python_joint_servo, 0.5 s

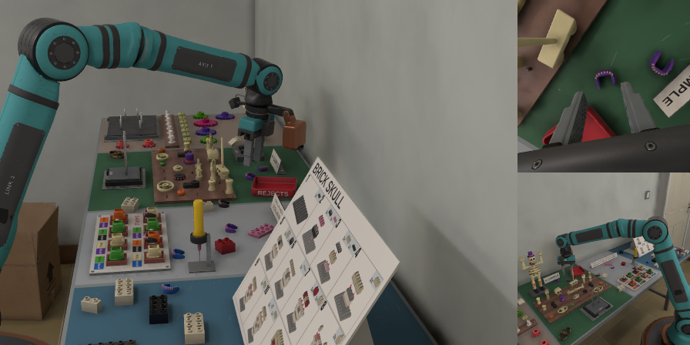R joints -32 20 87 6 76 63, 712 429 57, -10 6 -99, 55 84 -1, 40. Base. Camera 591 -1406 641, 7 94 -32, 100 -7 0
arm.servo_j([-0.555, 0.356, 1.512, 0.103, 1.324, 1.106])
arm.gripper.move(0.040)
base.move(0.000, 0.000, 0.000)

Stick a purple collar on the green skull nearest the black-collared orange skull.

arm.servo_j([-0.555, 0.361, 1.513, 0.108, 1.318, 1.108])
